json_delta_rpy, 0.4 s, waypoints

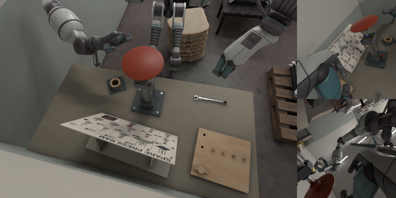R 598 -141 300, 59 62 51, -73 68 1, 34, tips 23 21 138, 23 96 140, 8 54 93. L 692 279 304, 0 0 -100, -72 70 1, 10, tips 24 -37 133, 26 -79 135, 9 -55 93. Base. Camera 1070 88 789, -42 -13 -90, -16 98 -6

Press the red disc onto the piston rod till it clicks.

{"done": true}
